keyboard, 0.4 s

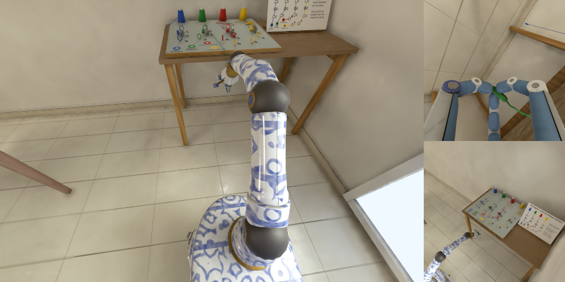R 79 472 796, -11 76 64, -12 -65 75, 10, tips 0 -12 132, 11 6 132, -12 6 132. Base. Head -6 51. Camera 1110, 0 78 62, 100 0 0

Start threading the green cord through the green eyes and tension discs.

> r34 x3
